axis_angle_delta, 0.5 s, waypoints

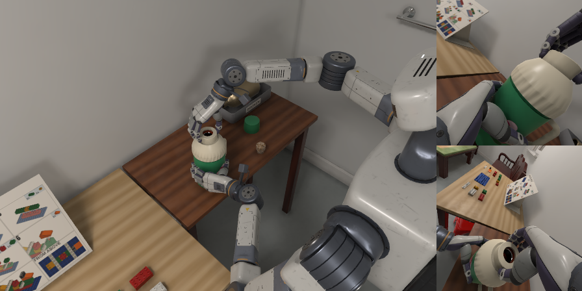R 620 27 230, 0 0 -100, 29 96 0, 53, tips 14 13 124, 22 81 125, 4 81 125, -13 74 122, -27 77 109. L 614 30 85, 78 -57 -25, -59 -81 -2, 96, tips 18 13 123, 23 -109 122, 6 -108 125, -10 -108 121, -28 -102 104. Base. Camera 7 562 1010, 51 -48 -72, -71 -71 -3

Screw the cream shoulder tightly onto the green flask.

right position: 0.1 0.0 -0.1; rotation: 0.00 0.01 -1.00 50.5; gripper: 3.8; thumb: 0.3 2.0 -0.3; index: -0.1 -1.3 -0.2; middle: 0.0 -0.8 -0.1; ring: 0.0 0.0 0.0; little: 0.0 0.0 0.0
left position: 0.0 0.0 -0.6; rotation: -0.59 0.80 0.09 1.2; gripper: 9.1; thumb: -0.5 -4.2 0.1; index: -0.2 3.5 0.5; middle: 0.0 2.4 0.1; ring: 0.0 1.4 0.3; little: 0.0 0.0 0.0
base: 0.0 0.0 0.0
